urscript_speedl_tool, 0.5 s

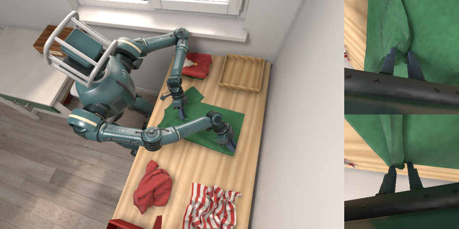R 168 1017 280, 46 75 -48, 35 34 87, 24. L -87 1016 473, 10 82 -57, 15 55 82, 24. Base. Camera 1045, -13 89 43, 99 14 0

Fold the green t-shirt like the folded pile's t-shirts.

speedl(in_tool([-0.007, -0.001, -0.010, -0.02, 0.02, 0.01]), a=5) # right
rq_move(200) # right
speedl(in_tool([-0.003, -0.007, -0.008, -0.06, -0.01, 0.02]), a=5) # left
rq_move(200) # left
set_base([0.000, 0.000, -0.002])
